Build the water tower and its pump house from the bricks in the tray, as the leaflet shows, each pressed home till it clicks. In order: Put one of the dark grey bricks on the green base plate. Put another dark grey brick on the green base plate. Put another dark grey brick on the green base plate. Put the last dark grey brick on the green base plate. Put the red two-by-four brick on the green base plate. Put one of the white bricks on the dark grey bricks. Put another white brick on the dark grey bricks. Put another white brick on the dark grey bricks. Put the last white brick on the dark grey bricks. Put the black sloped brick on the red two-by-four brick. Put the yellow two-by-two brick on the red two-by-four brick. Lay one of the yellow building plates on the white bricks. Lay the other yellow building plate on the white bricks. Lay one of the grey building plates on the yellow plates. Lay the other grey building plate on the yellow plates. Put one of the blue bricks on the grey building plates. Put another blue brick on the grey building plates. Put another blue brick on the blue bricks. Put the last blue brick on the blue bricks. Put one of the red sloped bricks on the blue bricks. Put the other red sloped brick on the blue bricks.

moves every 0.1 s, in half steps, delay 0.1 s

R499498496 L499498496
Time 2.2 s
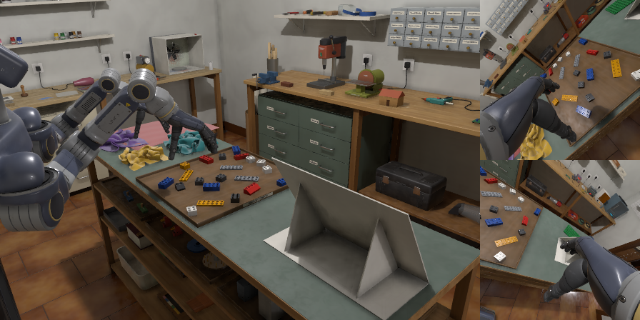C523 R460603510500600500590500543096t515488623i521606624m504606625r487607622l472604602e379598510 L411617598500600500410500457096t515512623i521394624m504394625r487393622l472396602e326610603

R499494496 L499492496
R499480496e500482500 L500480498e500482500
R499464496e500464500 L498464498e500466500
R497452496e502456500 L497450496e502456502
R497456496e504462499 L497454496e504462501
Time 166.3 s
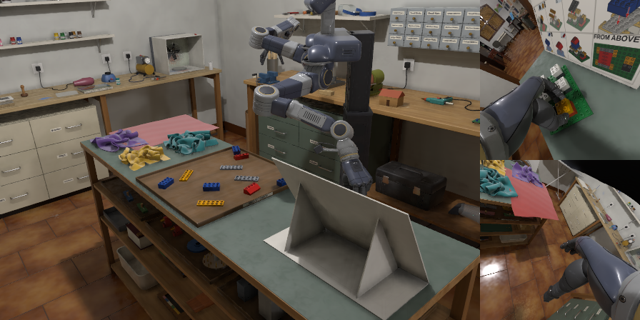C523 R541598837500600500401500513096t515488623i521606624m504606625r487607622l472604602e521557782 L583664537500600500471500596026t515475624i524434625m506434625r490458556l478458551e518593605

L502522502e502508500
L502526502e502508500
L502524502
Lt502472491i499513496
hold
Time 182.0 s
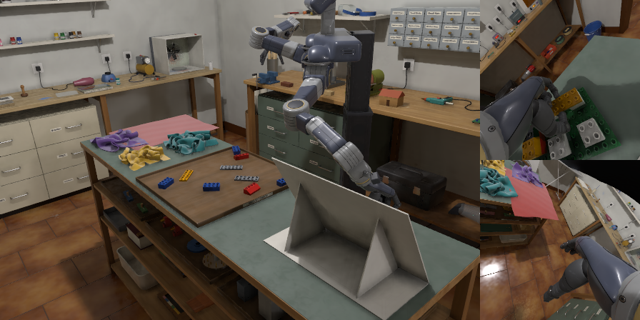C523 R541598837500600500401500513096t515488623i521606624m504606625r487607622l472604602e521557782 L601666518500600493404498474018t517477606i519432605m507455563r490457556l478459551e546602587

L506466499516500501500m500500501
Li499499501m500501505r500502504l500501504
Li499498501m500501506r500501504l500501503
Lt500496500i499502502m499501510r500502509l501502507
Lt500495500i499504501
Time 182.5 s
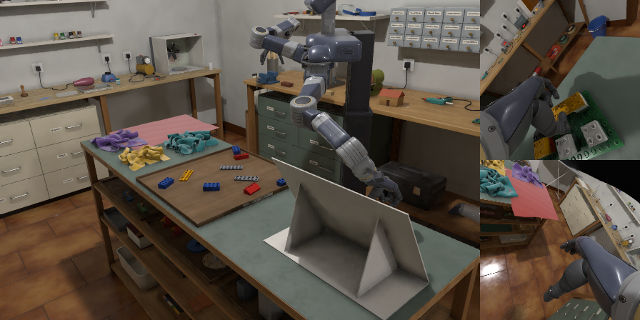C523 R541598837500600500401500513096t515488623i521606624m504606625r487607622l472604602e521557782 L602662518500600500404500473017t517476606i518431607m506456569r490459561l478460555e550599585

hold
Lt500497500i500505500
Lt500498500i501505500
Lt500498500i501505500
Lt500497500i501505500
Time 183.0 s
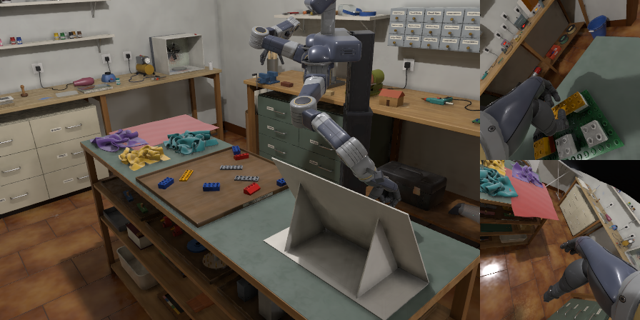C523 R541598837500600500401500513096t515488623i521606624m504606625r487607622l472604602e521557782 L602662518500600500404500473008t517470606i518438608m506456574r490460566l479461559e550599585

Lt500497500i500505500
Lt500497500
Lt500497500
Lt500497500
Lt500497500
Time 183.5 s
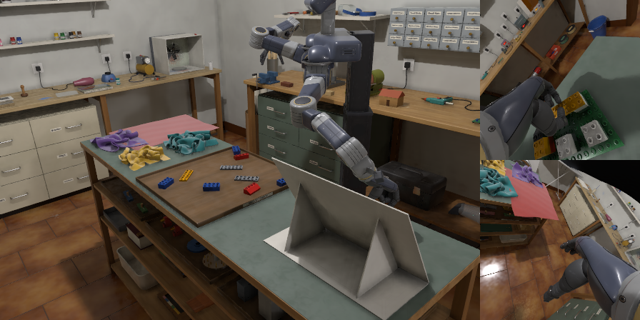C523 R541598837500600500401500513096t515488623i521606624m504606625r487607622l472604602e521557782 L602662518500600500404500473001t517466607i518443608m506456574r490460566l479461559e550599585

Lt500500499
Lt501498498i501504498m500500499r500500499
Lt500498500i500501500m500500501r499500500
Lt500498499i500503498m501500500r500500499
Lt501495498i501505497m500500498r500500498l500500498
L502504502t500501500i500501500m500500501r500500501l500500501
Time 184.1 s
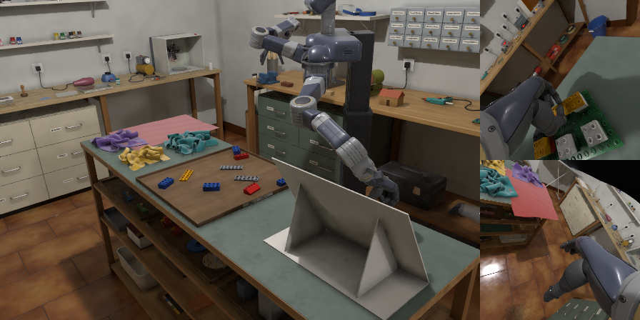C523 R541598837500600500401500513096t515488623i521606624m504606625r487607622l472604602e521557782 L602662518500600500404500473000t518462605i519446606m506456573r490460565l479461559e550599585

L502512502t500499500i500501500m500500499r500500499l500500499
L502518502t499501502i499497502m500500502r500500501l500500501
L502518502
L500520500i499496502r500500501
L500524500t500501501i499496503
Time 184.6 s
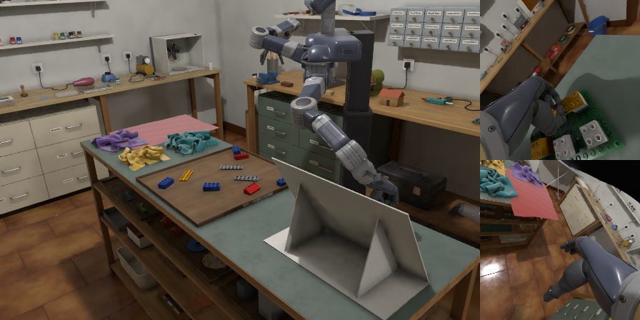C523 R541599838500600500401500513096t515488623i521606624m504606625r487607622l472604602e521557782 L602664518501600499404501474000t517461605i519446606m506457574r490460566l478461559e551601585

L500526500i499496504
L500528500i499496504
Lt500501501i499498502
L500528500t501498500i500500501m500500497r500500498l501500498
Lt500496499i500502500r500500497e504504499
Lt501495499i500503500m500500497l501500497
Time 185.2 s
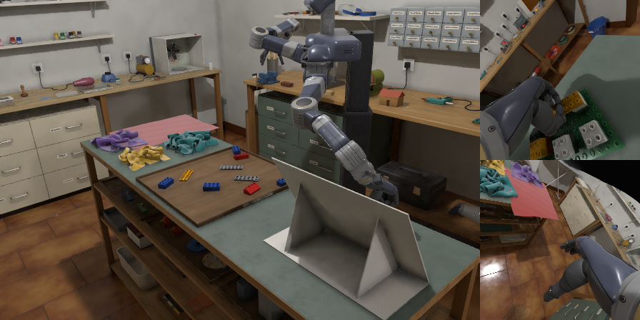C523 R541599838500600500401500513096t515488623i521606624m504606625r487607622l472604602e521557782 L602664518501600499404501473000t518460603i520447604m506456573r490460565l479461558e551601585

Lm500500497r500500497
L498522498i500501502l500500498
L498508498t500499501i499499503m500500499r500500499l501500500
L496490499t500503502i499496504m500500502r500500502l500500502
L489468504502502502500t500506503i499493504m500501504r500499504l500500503
